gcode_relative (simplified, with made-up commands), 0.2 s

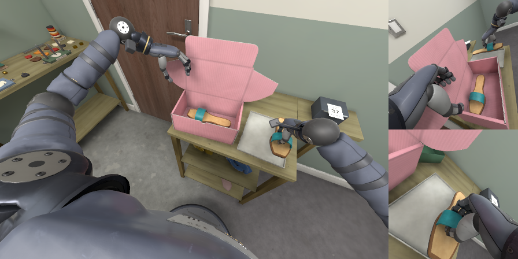R 541 -181 90, 2 -4 -100, 100 5 2, 18, tips 16 26 124, 21 64 125, 4 54 125, -12 61 122, -28 90 109. L 552 279 254, 4 -33 -94, -59 76 -29, 57, tips 15 -10 124, 21 -82 125, 4 -83 125, -12 -84 122, -28 -85 109. Base. Camera 117 28 585, 53 23 -82, 39 -92 0

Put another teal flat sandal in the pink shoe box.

T1 G91 G1 X0.0 Y0.0 Z19.8 A0.0 B0.0 C0.0 S0.0
T1 M100 (thumb) 0.7 8.9 -2.6
T1 M100 (index) 0.0 -5.2 -1.1
T1 M100 (middle) 0.0 -2.9 -0.7
T1 M100 (ring) 0.0 -2.4 -0.6
T1 M100 (little) -0.2 -1.1 -0.1
T2 G91 G1 X0.1 Y16.6 Z19.4 A-3.4 B1.9 C6.8 S57.5
